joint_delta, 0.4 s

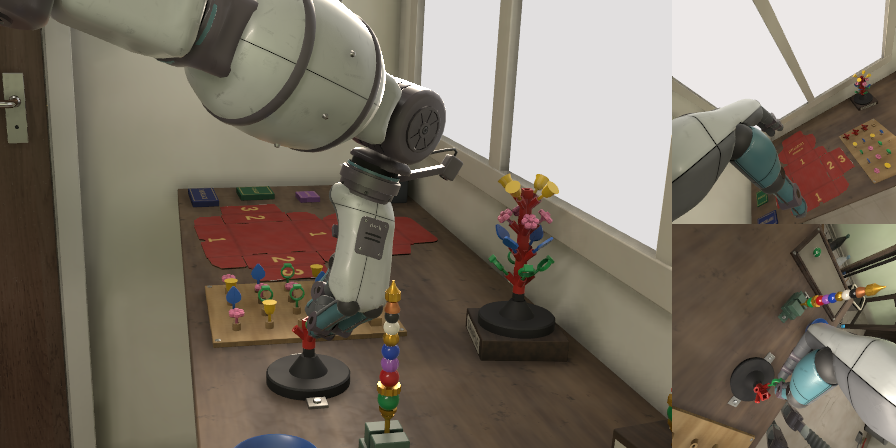R joints 102 47 -109 80 -78 86 -65, 681 -303 94, -34 59 -73, -13 -80 -58, 0, tips 22 43 153, 25 68 155, 9 56 78. L joints 90 52 -37 121 67 -110 51, 611 251 537, 0 0 -100, -100 0 0, 119, tips 22 14 152, 30 -130 154, 6 -130 154. Torso joints 527. Camera 481 -1182 463, 23 93 -27, 97 -24 2

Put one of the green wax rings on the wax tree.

R498498500500499498502500t501511497i502489496m500500500
